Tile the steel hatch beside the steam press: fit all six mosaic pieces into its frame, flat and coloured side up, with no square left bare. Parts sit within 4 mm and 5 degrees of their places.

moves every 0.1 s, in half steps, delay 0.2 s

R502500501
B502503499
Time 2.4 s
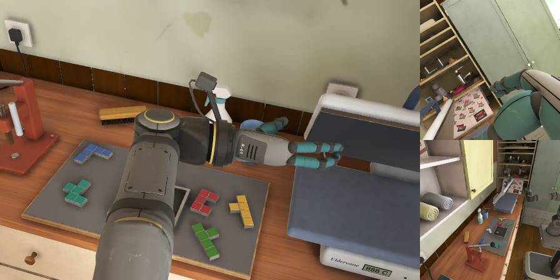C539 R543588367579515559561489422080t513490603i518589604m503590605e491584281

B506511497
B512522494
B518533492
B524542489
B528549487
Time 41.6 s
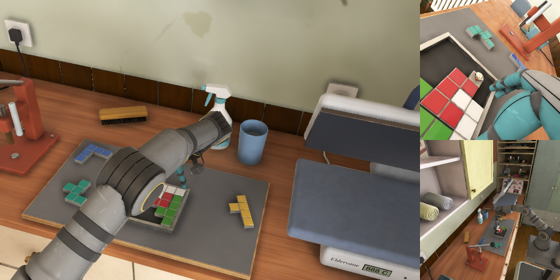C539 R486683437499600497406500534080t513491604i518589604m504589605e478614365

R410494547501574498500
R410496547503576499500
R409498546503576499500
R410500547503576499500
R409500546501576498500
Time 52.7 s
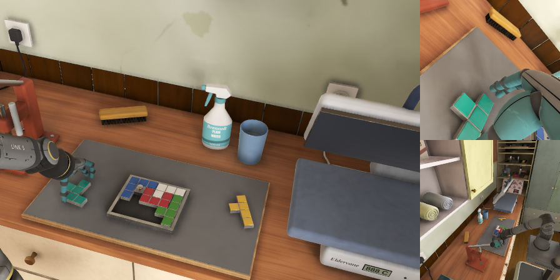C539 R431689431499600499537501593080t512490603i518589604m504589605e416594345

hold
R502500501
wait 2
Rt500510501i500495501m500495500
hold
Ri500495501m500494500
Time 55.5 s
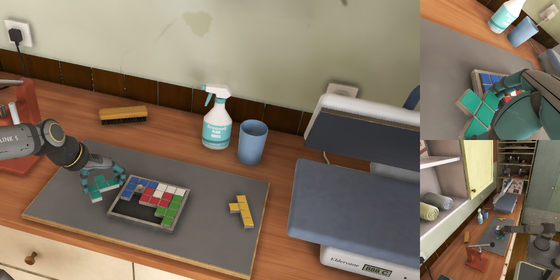C539 R452681426499600500593501537069t513501604i518583606m504583605e402604347

R562502484500566500500
R554506487500558500500t500517500
R542508490500544500500
R527510493500530500500
R515512496498516499500
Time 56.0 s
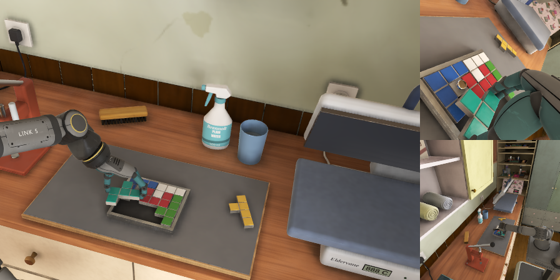C539 R464681422499600501599501489069t513501605i518583606m504583605e402611357

R507514499
hold
hold
hold
R501500498502500501500
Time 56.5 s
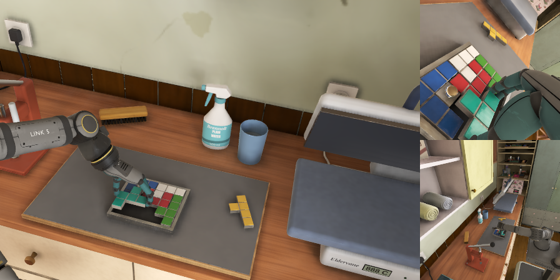C539 R468684422500600500597500475069t512501605i518582606m504583605e403614361

R500502500
R498506499504500502500
R500508500
R501510498
R502510501
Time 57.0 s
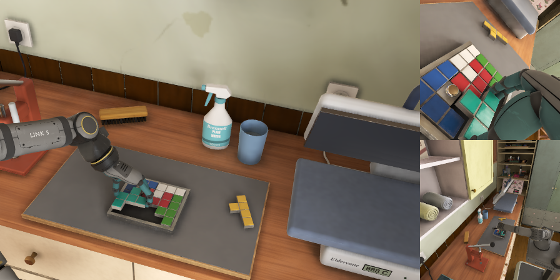C539 R467685421499600501597501475069t512501604i518582606m504583605e402614361

R502510501
R502510501
R503508499
R503506499
hold
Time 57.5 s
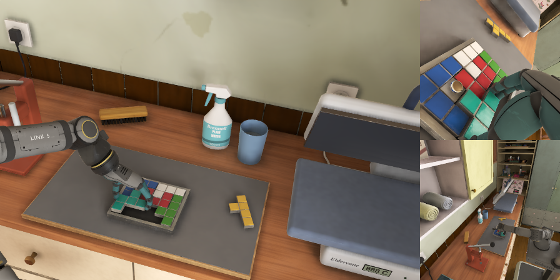C539 R467687421499600502597501475069t512501604i518582606m504583605e402615361

hold
hold
Rt500513500i500492501m500495500
Rt500504500i500497500m500498500
Rt500499500i500501500m500501500
R500498500t500499500
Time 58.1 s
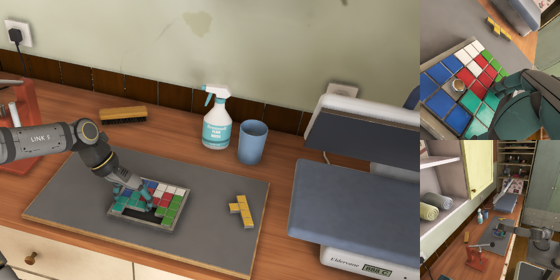C539 R467688421499600502597501475069t512500604i518582606m504583605e402615362

R500492500t500499500i500502500m500502500
R504484500t500498500i500502500m500503500
R517474501500498500500t500494500i500503499m500505500
R537468501500494500500i500503499m500502500
R565472503500488500500i500501500
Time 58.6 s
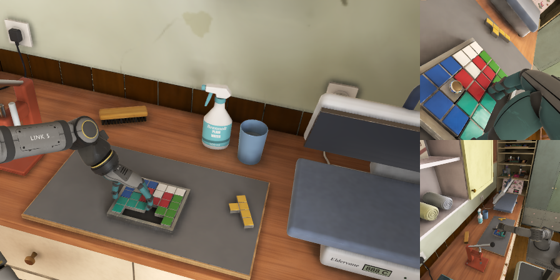C539 R467686421499600502597501475076t512497604i518586605m504586605e402615361

R591480504500484500500i500501500
R617488505498480499500
R634492506498478499500
R643496505499476497500
R644498506501474498500t501500500
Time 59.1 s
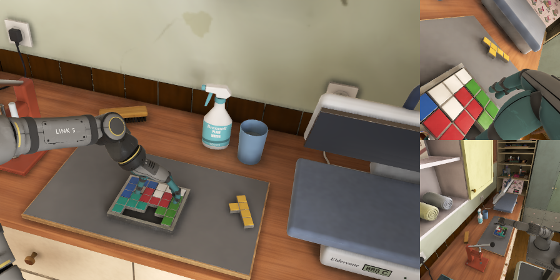C539 R486681422499600501599501486080t512492604i518586605m504587605e410610364

R644500506501474498500
R643500505500474500500
R634504506501478498500
R617510505501480498500
R588516505501484498500
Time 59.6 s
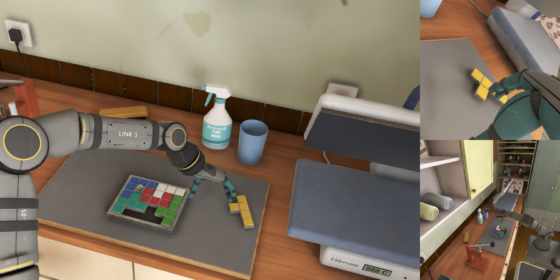C539 R521681423499600500600501508080t513492604i518586605m504587605e437608373

R560520503500488500500
R532516501
hold
hold
hold
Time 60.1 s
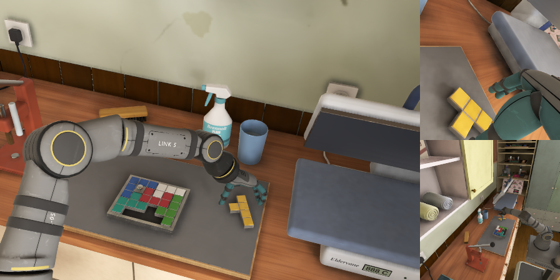C539 R534685424500600499599501516080t513492604i518586605m504587605e448610375

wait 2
R500510500t500507500i500497500m500494500
R500520500i500497500
R501528498i500498500m500494500
R500528500t500505500i500501499m500494500
R500522500t500506500i500503498m500495500
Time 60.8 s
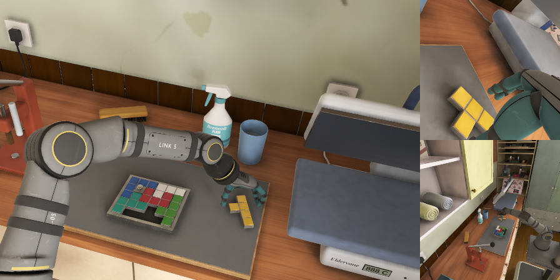C539 R534687424500600500599500516070t513498604i518581607m504582605e449611376

R500516500t500506500m500495500
Rt500506500i500508498m500495500
R501504498t500506500m500495500
Rt500505500m500495500
Rt500505500m500495500
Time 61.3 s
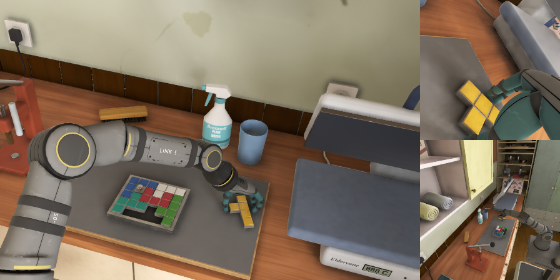C539 R534691424500600500599500516060t513505604i518581607m504575605e449613377

Rt500505500m500495500
Rm500495500
Ri500498501m500499500
Rt500509499i500493502m500498500
Rt500516498i500490502m500496499
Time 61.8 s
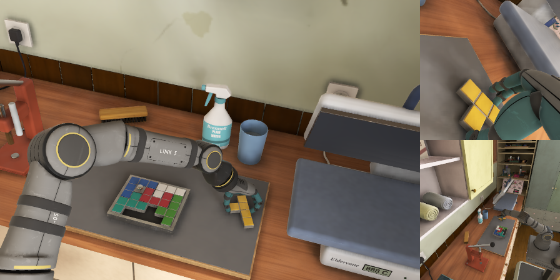C539 R534691423500600500599500516055t513511604i518587605m504569605e449613377

Ri500491502m500494499
Ri500493501m500491498
Rm500488498
Ri500497500
Rt499512498m501488498
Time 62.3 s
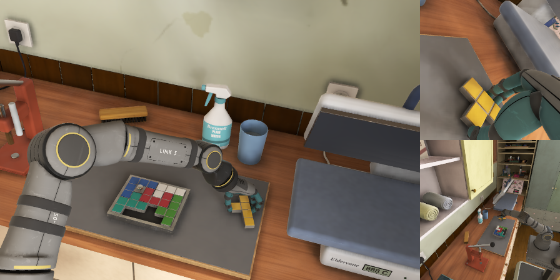C539 R534691423500600500599500516045t514516604i518576608m503572605e449613377

Ri500498500m501488498
hold
hold
R500492500
R500484500
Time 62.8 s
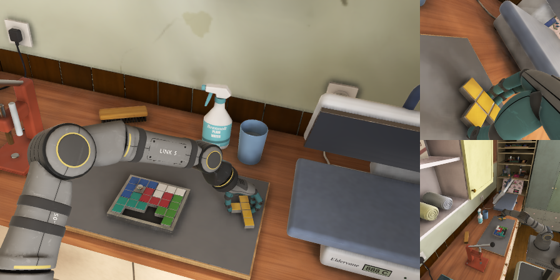C539 R534691423500600500599500516044t514515604i518574608m503571605e449613377

R492474499500508500500
R483468499500518500500e468502503
R466462498500532500500e449512510
R452462494500546500500
R440468492500560500500
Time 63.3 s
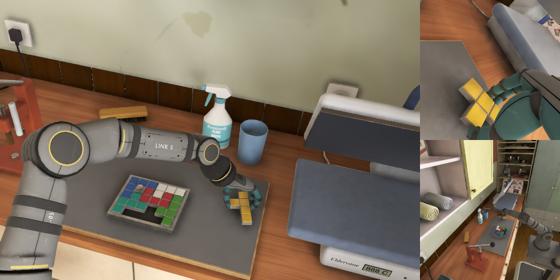C539 R532687423500600500600500509044t514515604i518574608m503571605e447612377

R432476491500568500500
R425486490500574500500t498513497m501488498
R424494489500574500500
R424500489498576499500
R426500488497574501500
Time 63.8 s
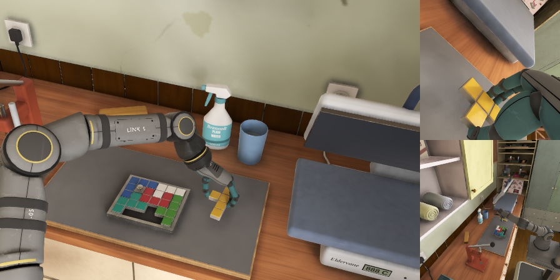C539 R516681421500600501589501455044t513515604i518574608m504571605e432619380

R425500490497574501500
R426500488499576502500
R426500488499576502500
R426500488499576502500
R424500488499574502500
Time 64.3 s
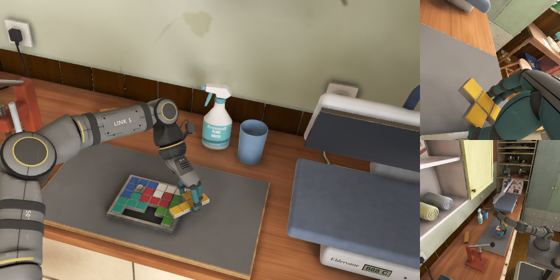C539 R498681419500600500549500413045t513515604i518574608m504572605e431625383

R426502488499574502500
R432502489499568502500
R441504491499560502500
R455508493499546502500
R469510495499532502500e495508502
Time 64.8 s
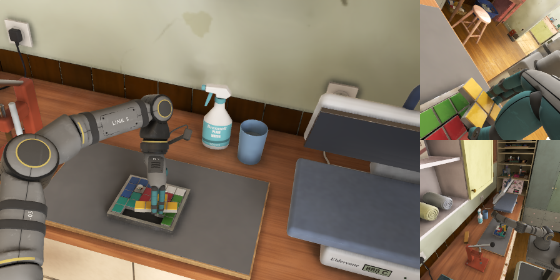C539 R483681417501600500500500400045t512515604i518574608m504572605e431626383

R484512497499518502500
R494514499t500513498m500487498
hold
hold
hold
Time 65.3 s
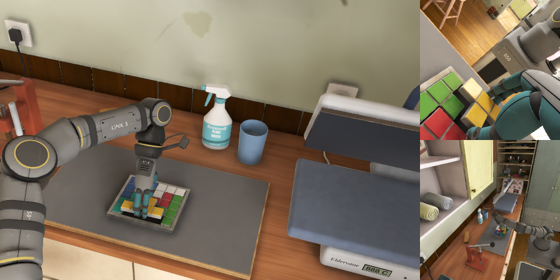C539 R477684416500600499481499402045t513515604i518574608m503571605e430627383

R503500499
R503502499502502501500
R503504499502506501500
R501506498
R501508498
R500510500
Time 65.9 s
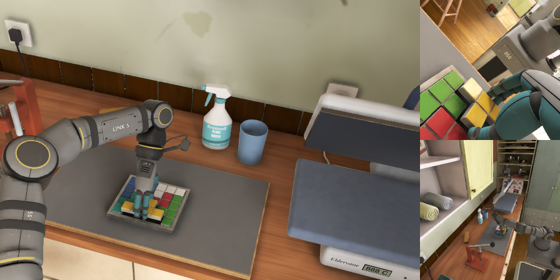C539 R478685416500600500478500402045t513515604i518574608m503571605e430628383

R502510501
hold
hold
hold
Rt500507499i500499500m500494499
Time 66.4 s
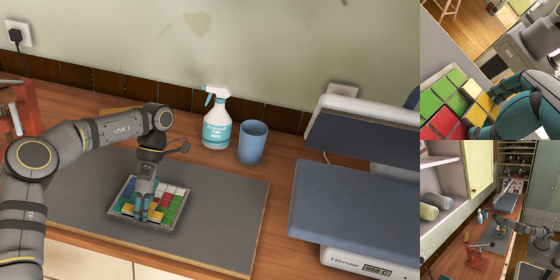C539 R478686416500600500478500402045t513515604i518573608m503571605e431628384

Rt499500500i500501500m500499500
Rt500499500m500501500
Rt500498500i500502500m500501500
R500492500t500498500i500502500m500502500
R500484500t500497500i500503500m500502500
R498472499502500501500t500490500i500507499m500505500
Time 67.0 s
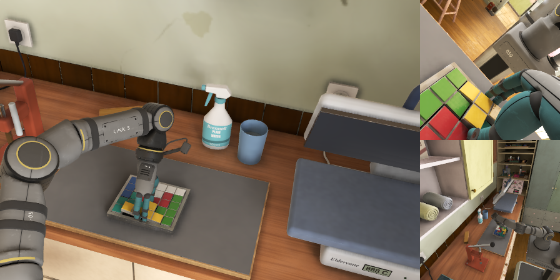C539 R478686416500600500478500402048t513513604i518575607m503574606e431628384

R496462498504500500500t500488500i500508498
R490446498511500496500i500507498
R482434496519500493500i500504499
R467426496532500488500i500502499
R456422495542500486500i500500499e427432429
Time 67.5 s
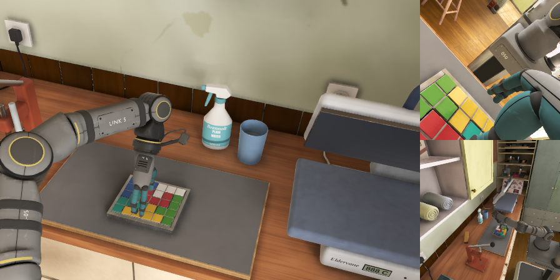C539 R476678416501600505478505403066t512501604i518583606m503578606e429624382

R451428493546500486500i500498500e421436418
R451440493544500485500i500497500
R460458495536500488500i500497500
R473472497526500490500i500496500
R487484499
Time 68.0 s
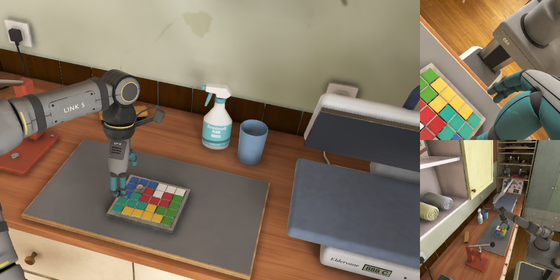C539 R466662416512592537481538410067t513500604i518581606m503579606e413610366

R496492500505500498500
hold
hold
hold
hold
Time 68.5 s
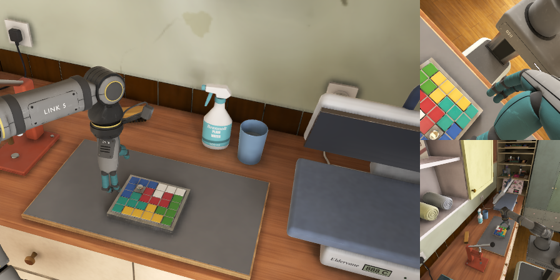C539 R464659416515588545482547414065t513500604i518578606m503579606e408607359

hold
hold
hold
hold
hold
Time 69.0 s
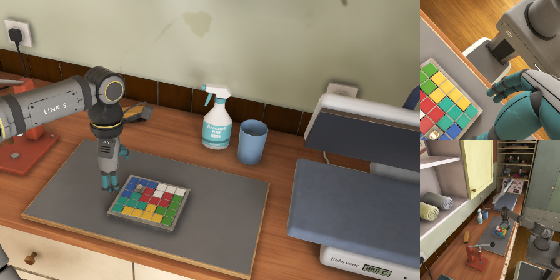C539 R464659416515588545482547413065t513500604i518578606m503579606e408607359

done
